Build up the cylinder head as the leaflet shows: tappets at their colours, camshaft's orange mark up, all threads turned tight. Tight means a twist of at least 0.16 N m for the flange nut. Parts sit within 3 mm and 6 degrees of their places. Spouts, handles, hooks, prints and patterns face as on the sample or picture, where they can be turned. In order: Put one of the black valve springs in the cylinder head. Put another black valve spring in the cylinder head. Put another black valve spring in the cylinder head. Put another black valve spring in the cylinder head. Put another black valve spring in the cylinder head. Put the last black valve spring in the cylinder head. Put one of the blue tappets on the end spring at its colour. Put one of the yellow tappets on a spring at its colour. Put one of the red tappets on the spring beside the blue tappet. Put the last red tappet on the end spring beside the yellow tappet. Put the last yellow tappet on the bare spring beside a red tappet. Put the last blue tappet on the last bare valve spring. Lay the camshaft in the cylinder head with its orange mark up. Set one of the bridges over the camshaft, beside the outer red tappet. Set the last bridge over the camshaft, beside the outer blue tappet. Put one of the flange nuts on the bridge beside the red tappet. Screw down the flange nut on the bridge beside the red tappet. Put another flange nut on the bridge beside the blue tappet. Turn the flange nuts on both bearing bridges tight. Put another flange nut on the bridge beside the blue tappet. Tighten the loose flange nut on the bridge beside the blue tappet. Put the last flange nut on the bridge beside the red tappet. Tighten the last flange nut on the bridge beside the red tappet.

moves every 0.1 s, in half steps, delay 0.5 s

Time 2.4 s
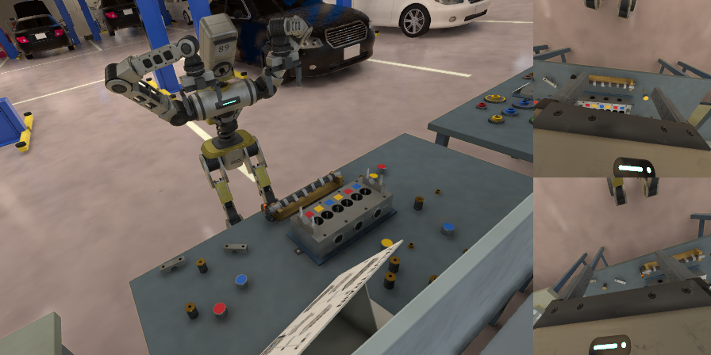C535 R430596505500600500590500544110e360559510 L505595524500600500590500545110e529555591

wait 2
R500502500e498494498 L500502500e502494500
Re496488496 Le506486502
Re496482494 Le508482502
Re496478492 Le510478502
Re494476492 Le510474502
Re494472492 Le510470500
Re496470490 Le512470499
Re496470490 Le512470499
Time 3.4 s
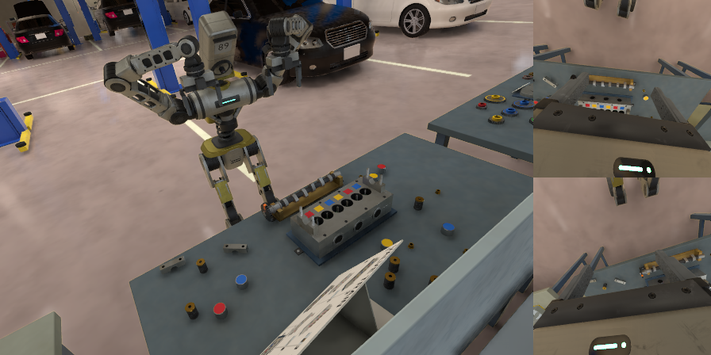C535 R430596505500600500590500544110e360557509 L505595524500600500590500545110e530553591

Re496472492 Le510472500
Re498476492 Le508474498
R500500500e498480494 L500500500e506478498
R500498500e498484496 L500498500e504482500
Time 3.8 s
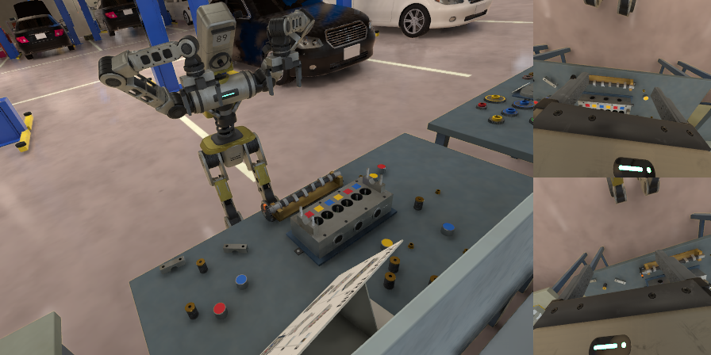C535 R430596505500600500590500544110e359551507 L505595525500600500590500545110e532547591

Re500488498 Le502488500
hold
hold
hold
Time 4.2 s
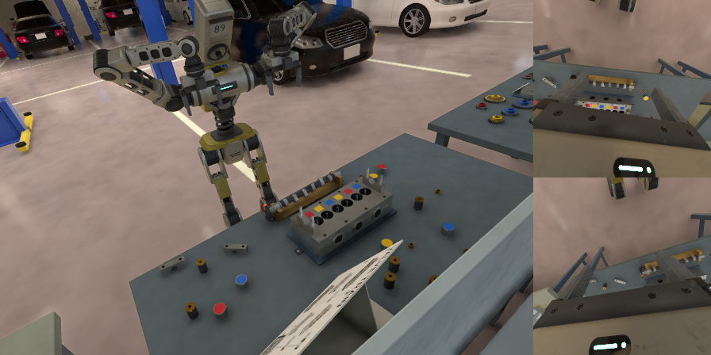C535 R430596505500600500590500544110e358545505 L505595524500600500590500545110e534541591

hold
B502500502
B508500512
B519500528
B530501543
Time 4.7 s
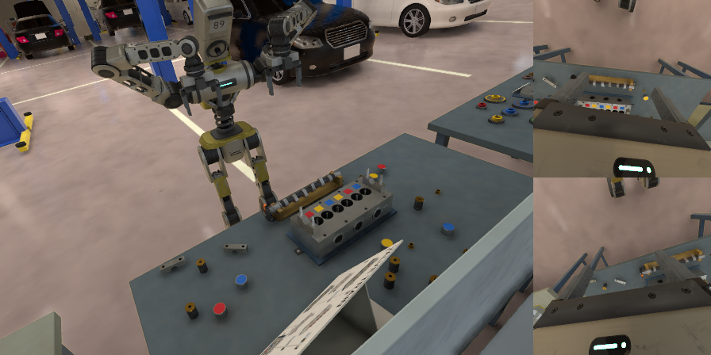C535 R430596505500600500590500544110e358544505 L505595525500600500590500545110e534540591

R506502496 B539502555
L504502500 B544503564
B547503569
B548503569
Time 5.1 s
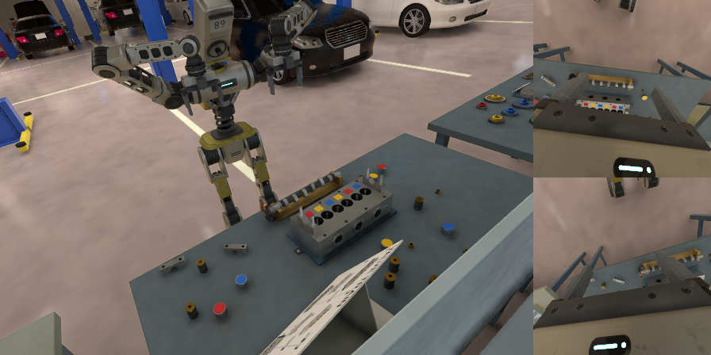C535 R435596502500600500588500548110e363544499 L509594525500600500588500548110e535539592

B545503565
B539502557
B531501545
B521501531
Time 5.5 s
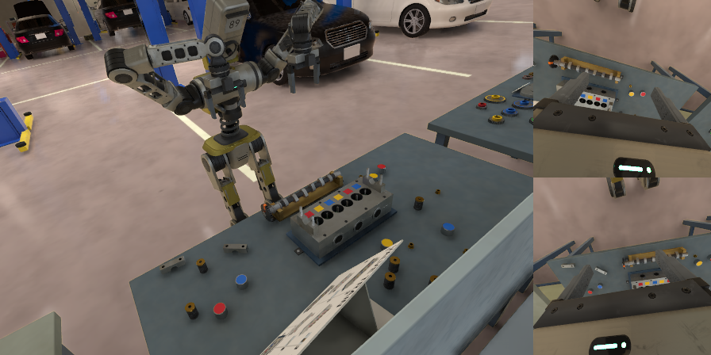C535 R465596487500600500576500565110e391544473 L533595525500600500576500566110e543540596

B510501515
R496498500 L496498500 B507500497
L496498500 B516499478
B531499461
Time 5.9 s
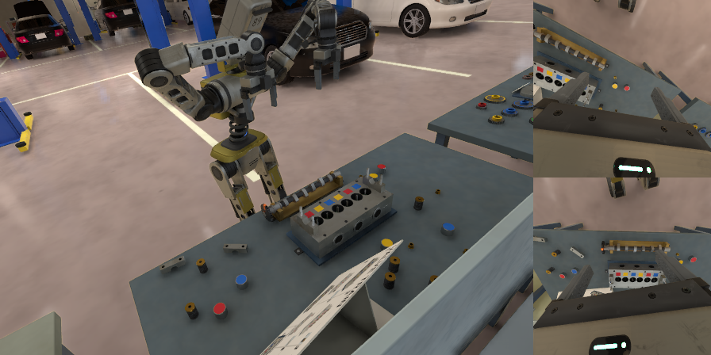C535 R488596481500600500565500576110e421544453 L549595529500600500565500576110e549540601

R504504494 L506504490 B545498447
B552497439
B553497438
B547498444
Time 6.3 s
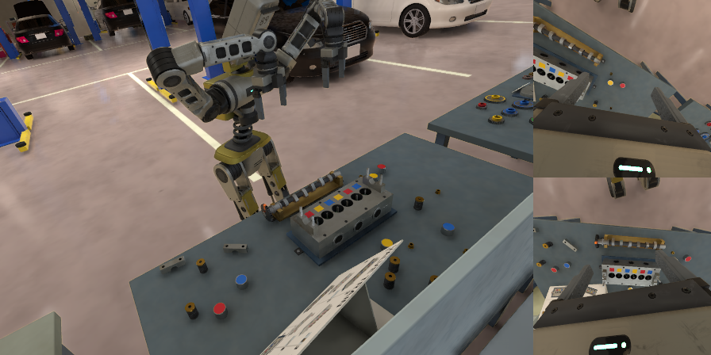C535 R491595478500600499565500576110e425544450 L552594526500600499565500576110e554540597

B537499455
B524499471
hold
R498498504 L498498506
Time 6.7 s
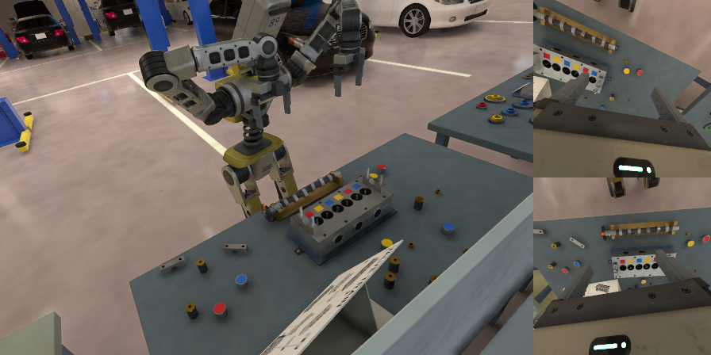C535 R492596457500600500578500563110e422544442 L561595493500600500577500564110e574540565

hold
hold
hold
hold
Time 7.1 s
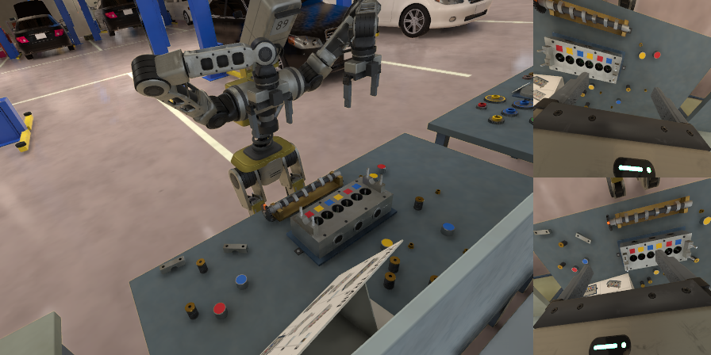C535 R491596446500600500583500555110e419544437 L563595475500600500583500556110e583539545

hold
hold
hold
R494508494500502500460 L506510496500500500460e512512493
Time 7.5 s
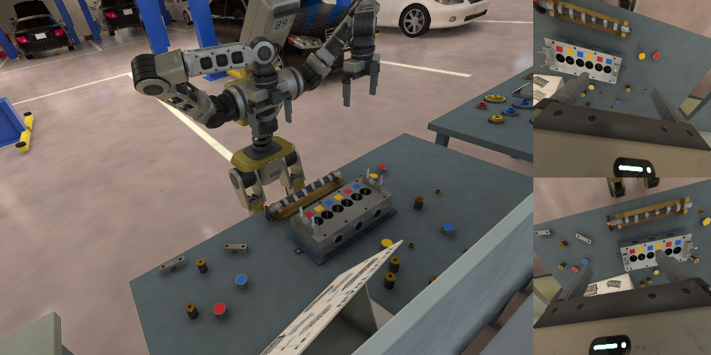C535 R491596447500600500583500556110e420544438 L563595477500600500583500556110e582540547

R484518491500504500460 L514524491500498500460e521524489
R469534479500506500460 L527546483500496500460
R457548470500510500475 L539564474500494500475
R446560463500512500500 L547578468500492500500e529540471
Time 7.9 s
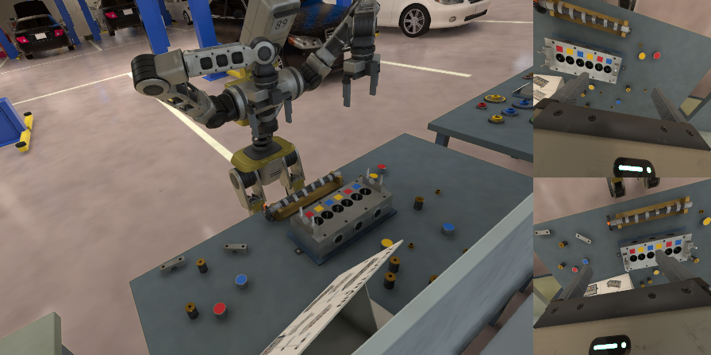C535 R491596447500600500583500556110e420544438 L563595477500600500583500556110e582540546

R440568459500514500500 L550584466500492500500e533550468
R438570459500514500500e437574489 L552586465500492500500e526546467
R438568459500514500500e438580493 L552586465500492500500e524550467
R436570457500514502500e440580503 L550586466498494500500e524556467
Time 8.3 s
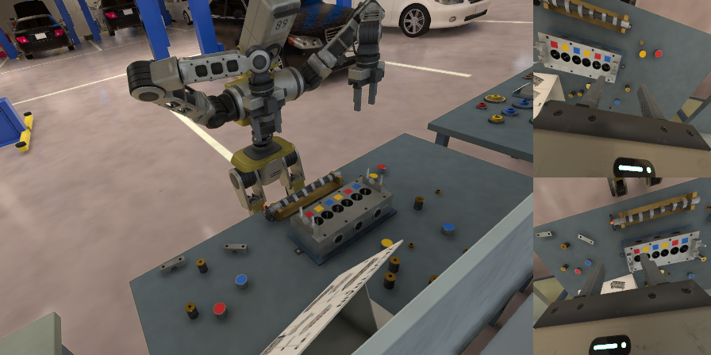C535 R485603443500600500586500552046e413549436 L569604473500600500581500558045e587545543

R438570457500514502500e442586511 L552586465498494498500e518552465
R438568459500514500500e445584519 L552586465500492498500
R438568457500514500500e449580526 L552586465500492500500e510554463
R436570457498514502500 L552586465498492500500e512566465
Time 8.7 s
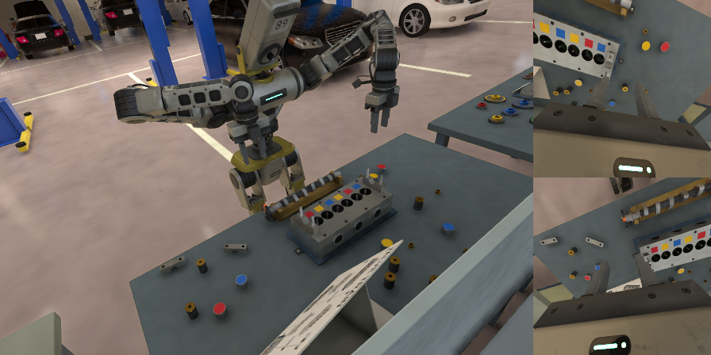C535 R472618434501600500591499542046e399565434 L580623466499600501577500563045e594556536

R438570457498514502500 L552586465498492500500
R438568457500514500500 L552586465500492500500
R438568457500514500500 L550586466500492498500
R438570457498514500500 L546580466498494498500
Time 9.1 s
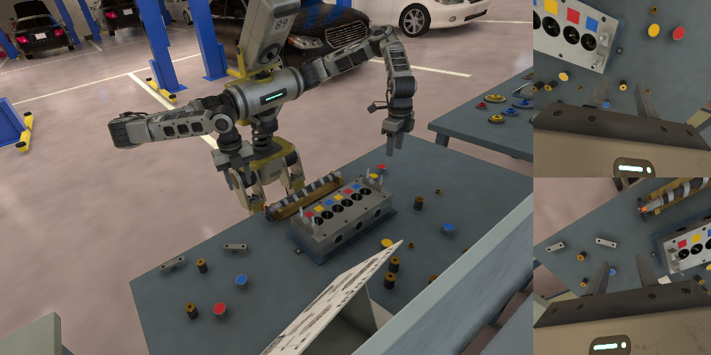C535 R458633424501600501595499532046e387583438 L591642458500600501574500567045e597568528

R438570459498514500500 L543570470498494500500
R438568459500514500500 L531550478
R438568457500514500500e491500512 L519530487500498498500
R442562461498512500500e494494506 L508512492500498498500
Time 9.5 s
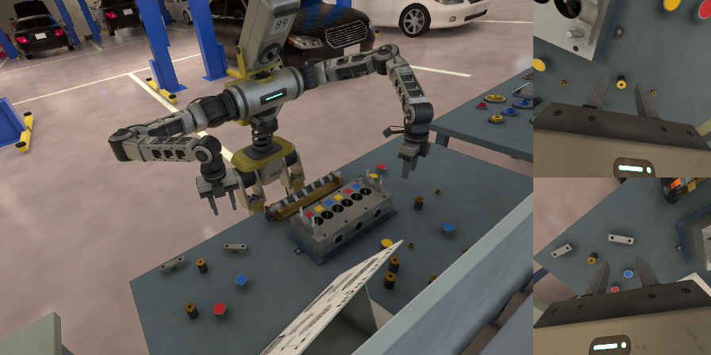C535 R444649415500600501598500522046e379594446 L603661451500600501570500572045e597582518

R450552468498510502500
R467536476500508500500 L500498500
R481522485500506500500
R492510494
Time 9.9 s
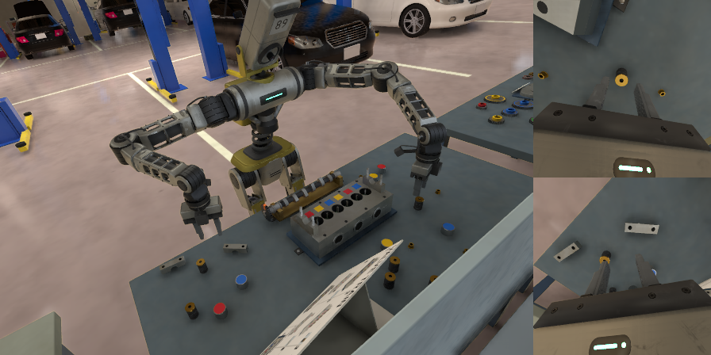C535 R431664405501600501599499511046e376598451 L610673447500600500567500574045e594592512

hold
R500500500
hold
hold
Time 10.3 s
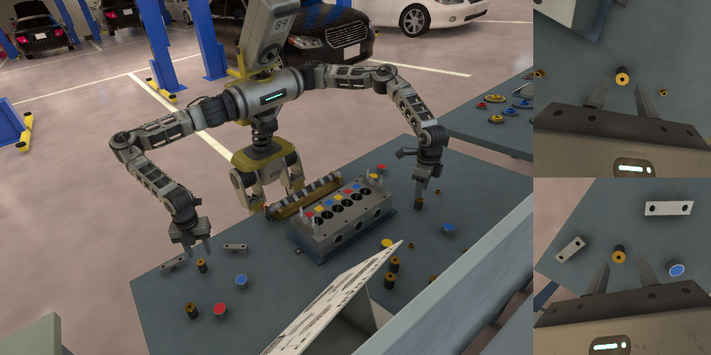C535 R423673400500600501600500505046e376597451 L610673446500600500567500574045e593592511

R498510500 L502510500
R496520500 L502522500498500500500
R496528500 L500530498
R498532500 L500534500
R498530500 L500530500
R500524500 L500524500
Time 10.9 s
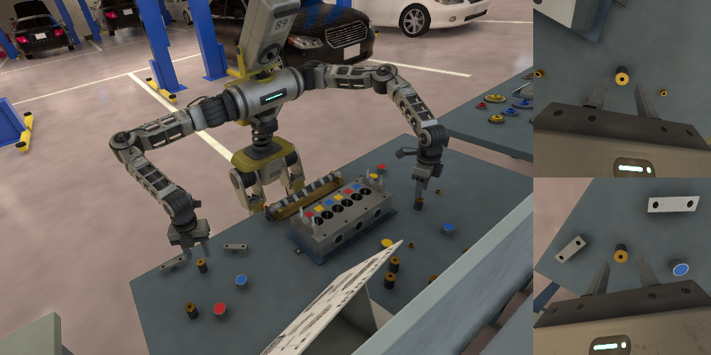C535 R422674400500600500600500505046e376597451 L611674446500600500567500574045e593592511

R500512500 L500512498
R500504500
hold
hold
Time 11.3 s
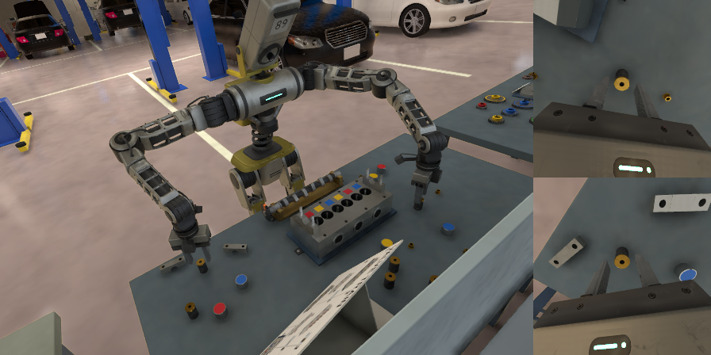C535 R421680400500600500600500505046e377597449 L611681446500600500567500574045e593597510

R500500500500500500460 L500500502500500500460
R500500500500500500460 L500500502500500500460
R500500500500500500473 L500500500500500500473
hold
hold
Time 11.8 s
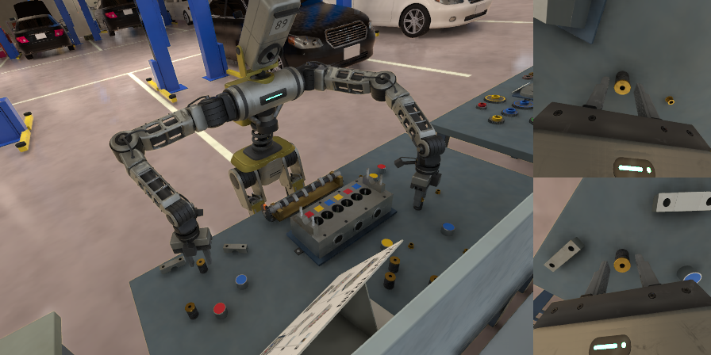C535 R421682400500600500600500505046e377596448 L611682446500600499567500574045e592598510

hold
L500486500
L500468500
L500442500
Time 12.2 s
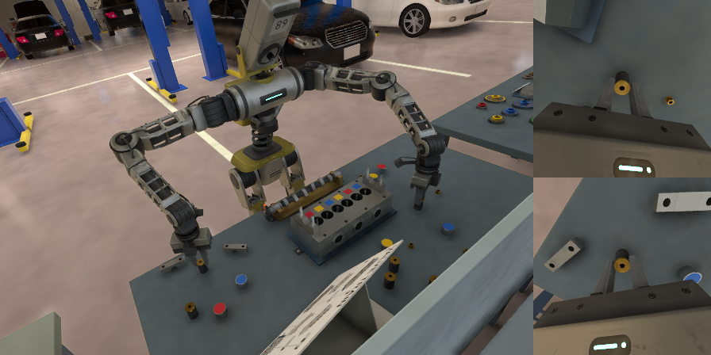C535 R421682400500600500600500505026e377596448 L611682446500600499567500574026e592598510

L498418500e509448512
L492402500e507438516
L480396501e505438518
L462402500e501440516
L446410501
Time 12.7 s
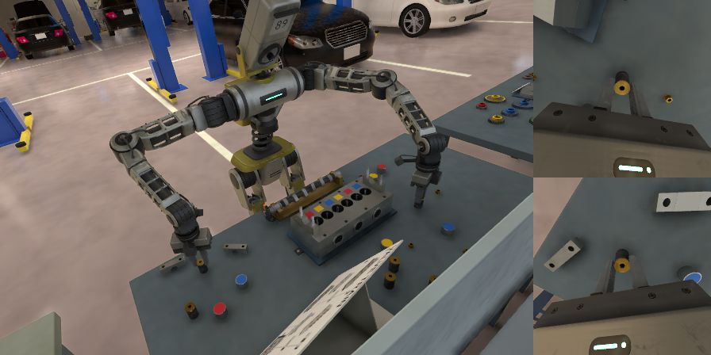C535 R421682400500600500600500505026e377596448 L611677446500600500567500574026e593594511

L426428500
L410444498
L400462499
L396476499
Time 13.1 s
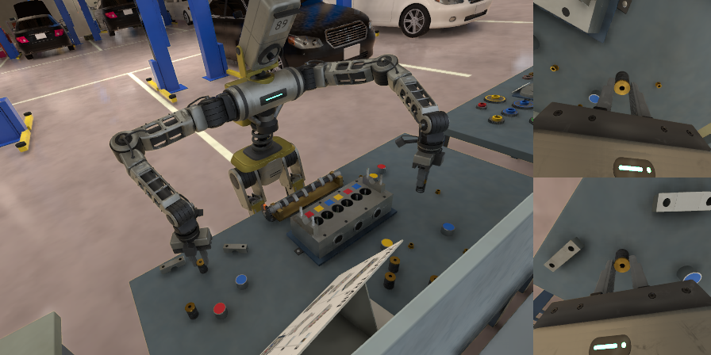C535 R421682400500600500600500505026e377596448 L607656446500600499567500574026e595580515

L394486499e477472481
L394496499e473474475
L402518499e474490469
L414540498e476506465
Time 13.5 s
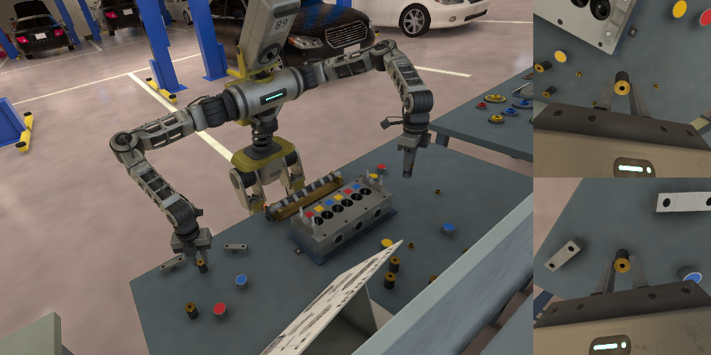C535 R421682400500600500600500505026e378596448 L590642446500600499567500574026e593571516

L440562499e482520467
L464570500e491530472
L484558501e495526480
L494540500
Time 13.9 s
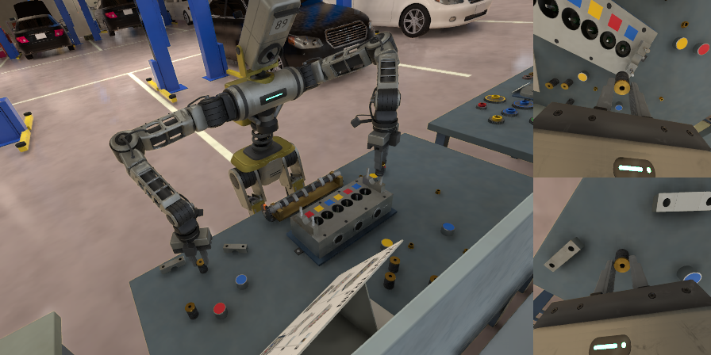C535 R421682400500600500600500505026e378596448 L567640445500600500567500574026e587566511

L500518500
hold
hold
hold
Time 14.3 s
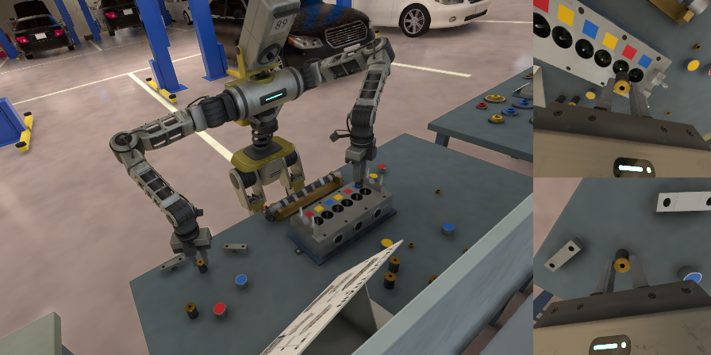C535 R421682400500600500600500505026e377596448 L555653445500600500567500574026e584571505

hold
L500508498
L500518498
L500528500502500500500
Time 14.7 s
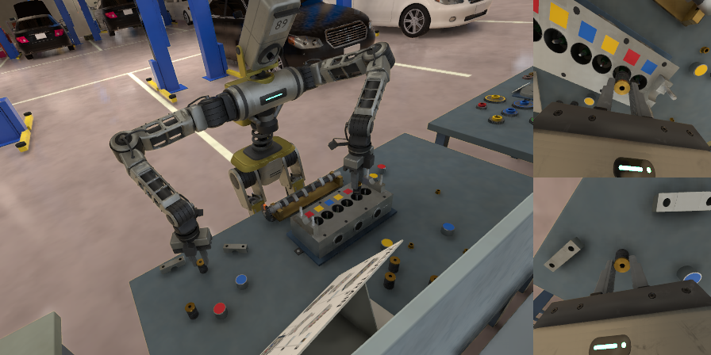C535 R421682400500600500600500505026e377596448 L555656445500600499567500574026e585572505

L500532500
L500534500
L500532500
L500528500
L500522500
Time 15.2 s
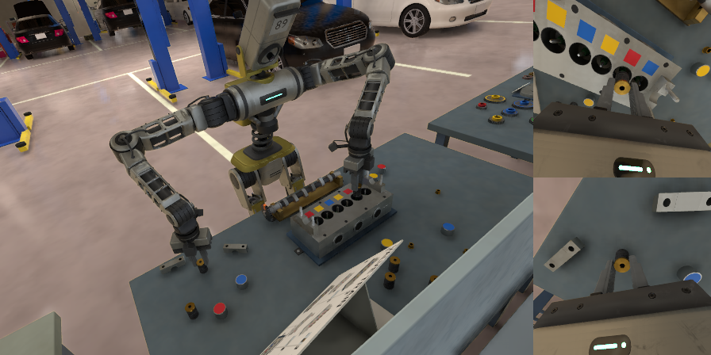C535 R421682400500600500600500505026e377596448 L555660445500600500567500574026e584574504

hold
L500502500
hold
hold
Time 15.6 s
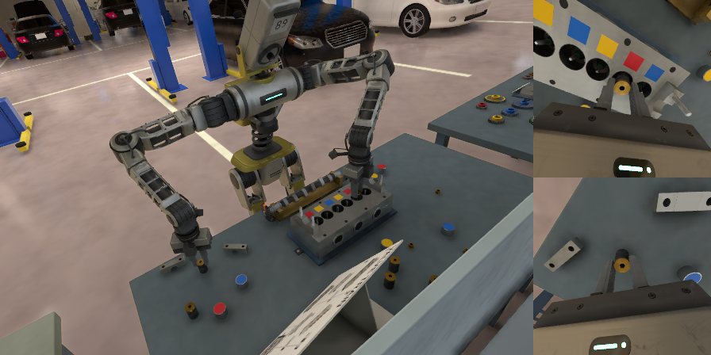C535 R421682400500600500600500505026e377596448 L555667445500600500567500574026e584578502

R500488500 L500500500500500500510
R504472502 L500498500500500500508
R518452505 L500488500
R536440508 L500474502
R561442515 L502450504
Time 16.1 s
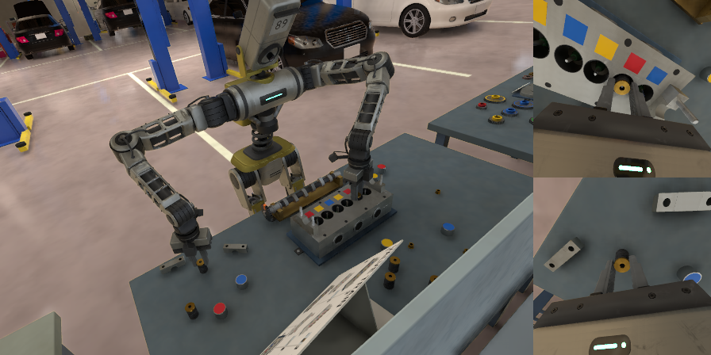C535 R421682400500600500600500505026e377596448 L555668445500600500567500574026e584579502

R583450520 L506430506
R591456522 L517418513e512452535
R593458524 L529416527e518450549
R593456524 L546430542e529460563
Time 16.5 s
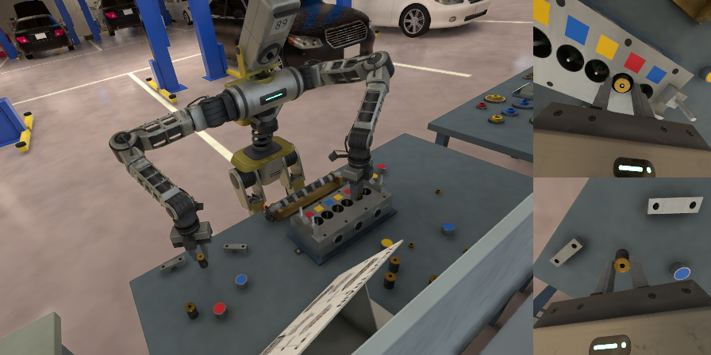C535 R425673401500600500600500505026e376596449 L555666445500600500567500574034e584577502

R591456524 L559448555e538474574
R593456524 L569472565e540488580
R593458524 L571488567e538498582
R591458522 L573500569e536508582
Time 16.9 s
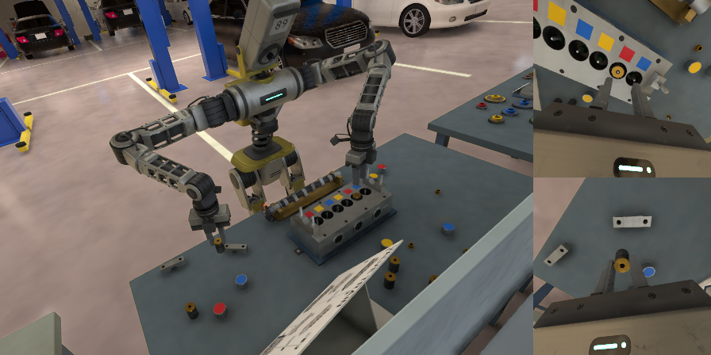C535 R444663405500600500600500505026e383593441 L559649448500600500567500574034e587568510

R591458522 L573504569
R591456522 L573506569e532532587
R591456524 L571506567
R593456524 L567506563
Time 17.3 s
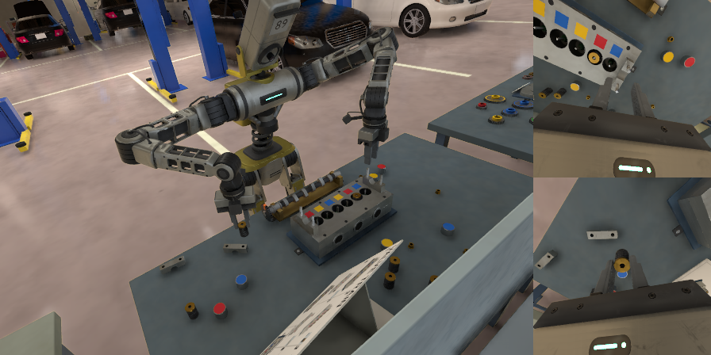C535 R467652412500600500600500505026e396587429 L575641464500600500567500574034e595565527

R591458522 L559504555e513536567
R591458522 L542504538e508532548
R593458524 L525502523
R593464524 L512500509
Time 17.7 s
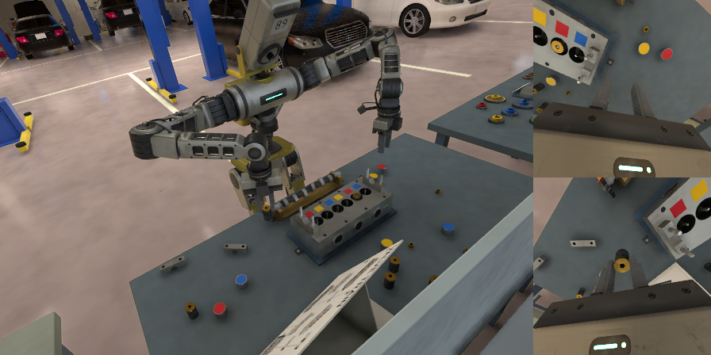C535 R484644416500600500600500505026e413580421 L589642477500600500567500574034e602570546

R593474524 L504500504
R585504520
R571534517
R547560510
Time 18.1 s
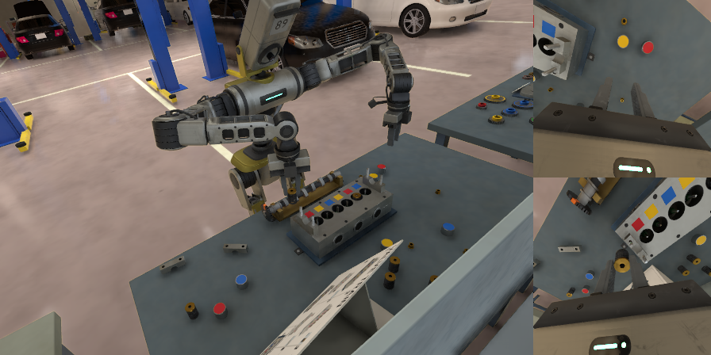C535 R507633422500600500600500505026e433574418 L598643486500600500567500574034e603576557

R526576507
R510584504
R502578500
R500558498
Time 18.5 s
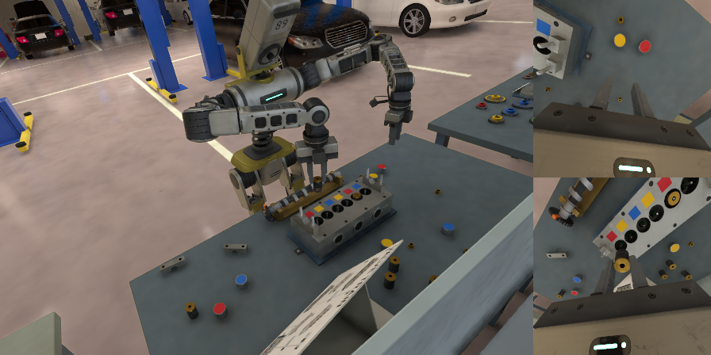C535 R523634426500600500600500505026e452574419 L599643486500600500567500574034e603576557

R500536500
R500518500
hold
hold
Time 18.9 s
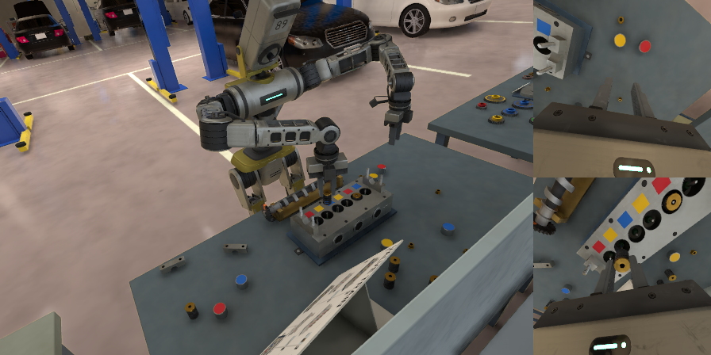C535 R527651427500600500600500505026e457582418 L599643486500600500567500574034e603576557

hold
hold
R498506500
R498516500e500500500
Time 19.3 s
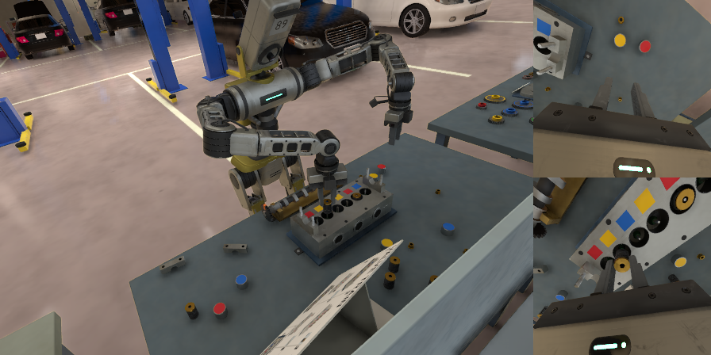C535 R527657427500600500600500505026e457585418 L599643486500600500567500574034e603576557

R500526500
R500530500
R500534500
R500534498
R500528498
R500520500
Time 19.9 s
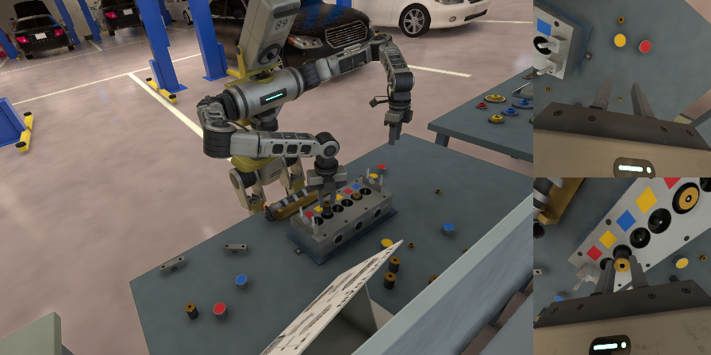C535 R527660427500600500600500505026e458585418 L599643486500600500567500574034e603576557

R500510500
hold
hold
hold
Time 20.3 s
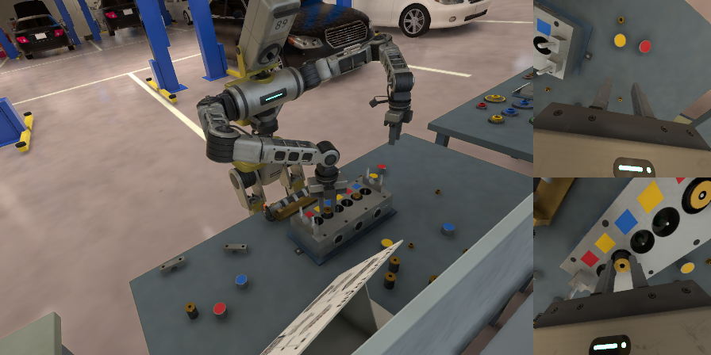C535 R527667427500600500600500505026e459589418 L599643486500600500567500574034e603576557

R500500500500500500510
R500500500498500500509
hold
hold
R500492500
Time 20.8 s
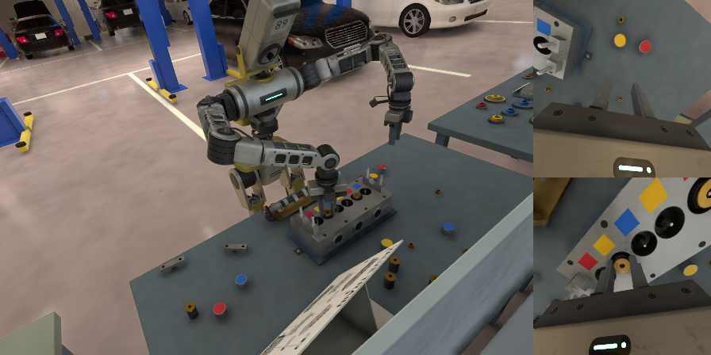C535 R527668427500600500600500505026e459590418 L599643486500600500567500574034e603576557

R500480500
R498456498
R494430496
R481416489502504500500
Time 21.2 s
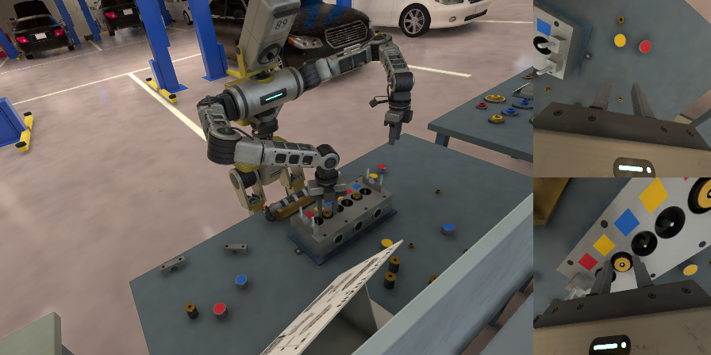C535 R527668427500600499600500505035e459590418 L599643486500600500567500574034e603576557

R463416480502508500500
R442436467500512500511
R424466454500516500500e420480496
R413496446500518500500e414494498
